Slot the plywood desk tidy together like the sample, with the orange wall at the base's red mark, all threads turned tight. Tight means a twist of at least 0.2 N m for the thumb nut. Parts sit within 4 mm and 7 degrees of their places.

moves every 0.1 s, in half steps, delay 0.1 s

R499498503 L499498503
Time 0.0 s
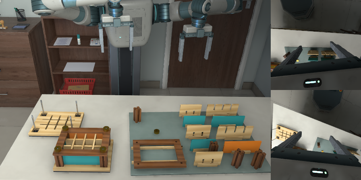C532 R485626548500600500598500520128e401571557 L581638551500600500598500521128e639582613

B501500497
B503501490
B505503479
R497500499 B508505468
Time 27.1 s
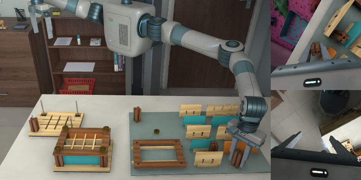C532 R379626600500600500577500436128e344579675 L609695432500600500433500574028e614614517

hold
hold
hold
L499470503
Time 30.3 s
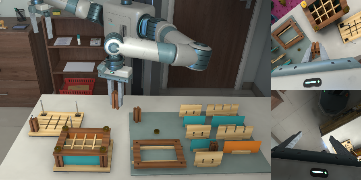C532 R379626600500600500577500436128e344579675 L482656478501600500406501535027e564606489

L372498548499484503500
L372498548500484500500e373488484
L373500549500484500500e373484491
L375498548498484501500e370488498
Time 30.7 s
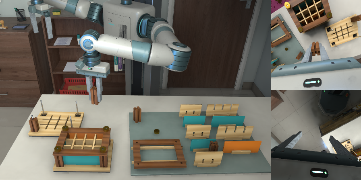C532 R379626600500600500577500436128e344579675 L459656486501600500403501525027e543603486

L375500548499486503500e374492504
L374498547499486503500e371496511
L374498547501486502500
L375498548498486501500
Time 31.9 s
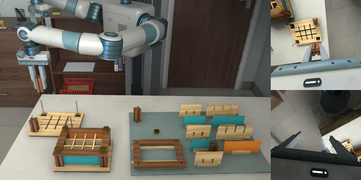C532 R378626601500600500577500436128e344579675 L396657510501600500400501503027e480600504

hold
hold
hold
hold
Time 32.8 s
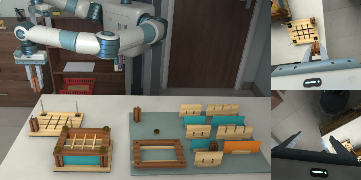C532 R379626601500600500577500436128e344579675 L394657510500600500400500502027e479600504

hold
hold
L504516502
L504536502
L504554502
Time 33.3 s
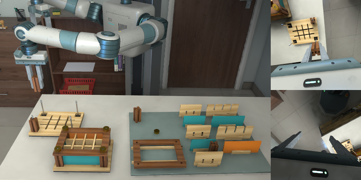C532 R379626601500600500577500436128e344579675 L395660510500600500400500502027e479602504

L504558502
L504552502
L503540501
L503526501501500502500
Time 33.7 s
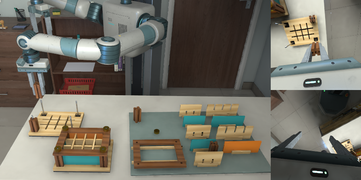C532 R379626601500600500577500436128e344579675 L395668510500600500400500502027e480607503

L503518501
L503514501
L503514501
L503514501
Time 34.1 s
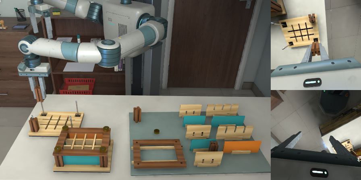C532 R379626601500600500577500436128e344579675 L395672510500600500400500502027e480610503

L503514501
L503514501
L503512501
hold
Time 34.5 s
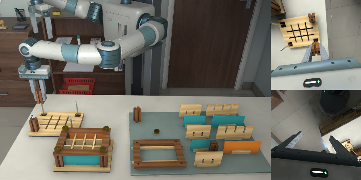C532 R379626601500600500577500436128e344579675 L395676510500600500400500502027e480611503

hold
hold
L501518502
L501540502
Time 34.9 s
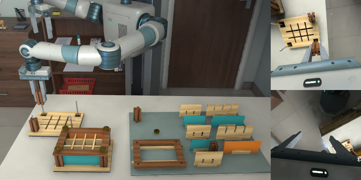C532 R379626601500600500577500436128e344579675 L394678511500600500400500502027e480612503

L503562501
L503568501500502500500
L503562501
L503548501
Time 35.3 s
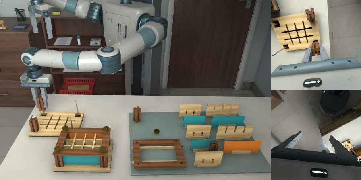C532 R379626601500600500577500436128e344579675 L394689511500600500400500503027e480618503

L503530501
L503516501
L503508501
L503506501
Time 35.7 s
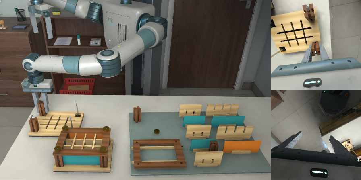C532 R379626601500600500577500436128e344579675 L394693511500600500400500503027e480621503

L503504501
hold
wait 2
L503500501
L503504501
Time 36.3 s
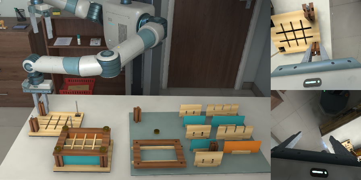C532 R379626601500600500577500436128e344579675 L394693511500600500400500503027e480621504

L503510501
L503512501
hold
hold
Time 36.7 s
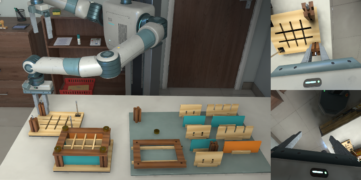C532 R379626601500600500577500436128e344579675 L395695511500600500400500503028e480622504

hold
L503500501500500500510
hold
hold
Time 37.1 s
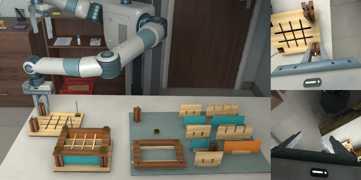C532 R379626601500600500577500436128e344579675 L395696511500600500400500503038e479623504

hold
L503482501
L503458501
L502424499
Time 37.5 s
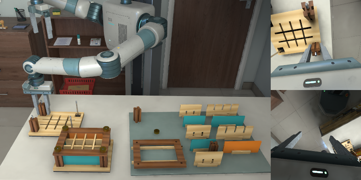C532 R379626601500600500577500436128e344579675 L394692511500600500400500503038e480621504

L503396501
L516386500
L541398498
L574426495500506500500
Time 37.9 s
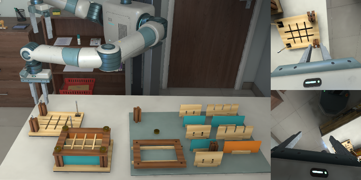C532 R379626601500600500577500436128e344579675 L397675511500600500400500503038e482611502

L605460492502516499500
L626486491502526499509
L635496490502532499500
L637498491502536499500
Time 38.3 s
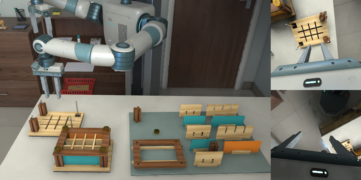C532 R379626600500600500577500436128e344579675 L417670509500600500401500516047e500609493

L636498492502540499500
L636500492502542499500
L636500492502542499500e623500479
L637502491502542499500
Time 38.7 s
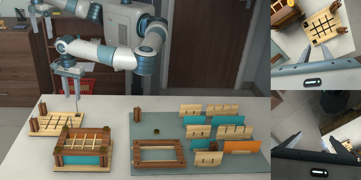C532 R379626601500600500577500436128e344579675 L440670507499600500408499539047e523610487

L637500491501542497500
L636500492499542498500
L636502492500540500500
L635504490502536499500
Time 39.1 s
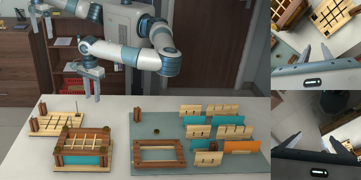C532 R379626600500600500577500436128e344579675 L467670505499600500423499563047e547610486

L635506490502534499500
L633506491501532497500
L634508493501532497500e633504538
L631510493501534497500e631500546
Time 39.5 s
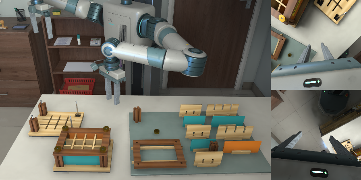C532 R379626600500600500577500436128e344579675 L491672503500600500437500578047e572612491

L630512494502534499500
L612512495500530500500
L587508496500522500500
L555506497499514498500
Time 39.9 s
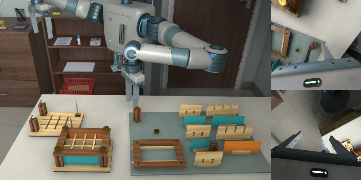C532 R379626600500600500577500436128e344579675 L508674502499600500450499587047e593612501

hold
L507500500
hold
hold
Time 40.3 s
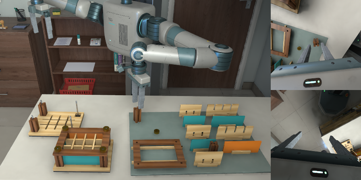C532 R379626600500600500577500436128e344579675 L511674502500600500453500588047e596612503

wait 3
L499498503
hold
L499498503
hold
hold
L499516503500502500500
L499536503500504500500
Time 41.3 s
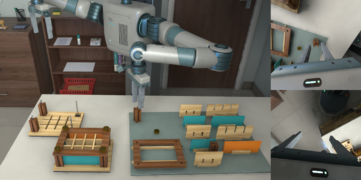C532 R379626600500600500577500436128e344579675 L511675502500600500453500588047e596612502

L499554503
L499560503
L501564502
L501562502
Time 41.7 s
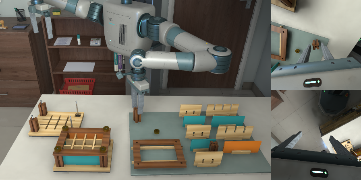C532 R379626600500600500577500436128e344579675 L511685502500600501454500589047e595616502

L501556502
L501546502
L499528503
hold
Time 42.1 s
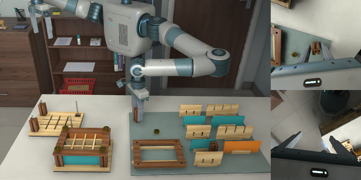C532 R379626600500600500577500436128e344579675 L511694502501600501454500589047e595619502

hold
L501498502498502501460
L501498502498500501460
L501498502500500500460
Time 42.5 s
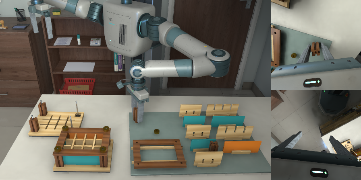C532 R379626600500600500577500436128e344579675 L511695502500600500455500589047e595619503

hold
hold
hold
L501498502500500500473
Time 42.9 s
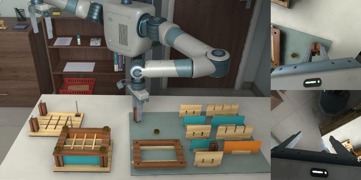C532 R379626600500600500577500436128e344579675 L511695502500600500455500589027e595619502

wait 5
L500474500
L498446501
L493410500e496468493
L486388499
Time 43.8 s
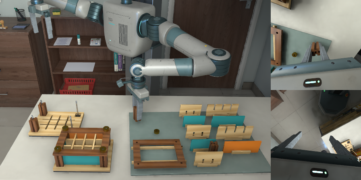C532 R379626600500600500577500436128e344579675 L511689502500600500455500589027e595616502

L470380493
L451384488500502500500
L428400478500506500500
L409414474500512500500
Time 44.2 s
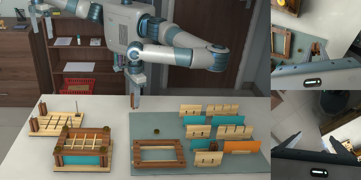C532 R379626600500600500577500436128e344579675 L504669500500600500455500589027e587610498

L395434470500518500500
L387452468500524500500
L381470467498528501500e377482463
L378482465498530501500e374484469
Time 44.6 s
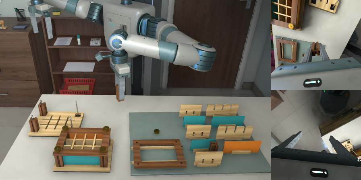C532 R379626600500600500577500436128e344579675 L486658494500600501466499594027e566606490

L377490463498530501500e378488476
L377496463498528501500
L377500463498528501500
L378502465497528502500
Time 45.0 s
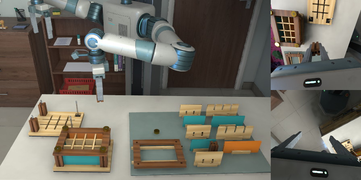C532 R379626600500600500577500436128e344579675 L464656488501600501483499599027e544604486

L381502462497526502500
L388502465498522504500
L411500473498516501500
L439500481498510501500
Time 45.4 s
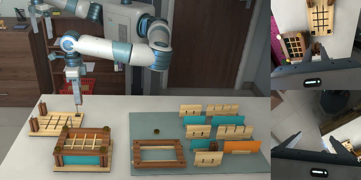C532 R379626600500600500577500436128e344579675 L440657481501600501500499600027e524604487

L469500488498506501500
L490500495
hold
hold
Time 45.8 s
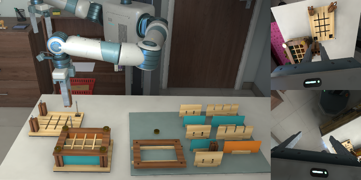C532 R379626601500600500577500436128e344579675 L436657479500600500502500600027e520604488

hold
hold
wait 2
L504498500
hold
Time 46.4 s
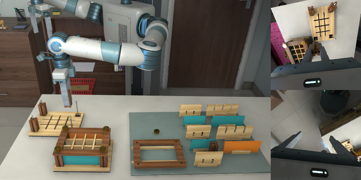C532 R379626600500600500577500436128e344579675 L436657479500600500502500600027e520604488

hold
hold
L504516502
L504536502
L504554502
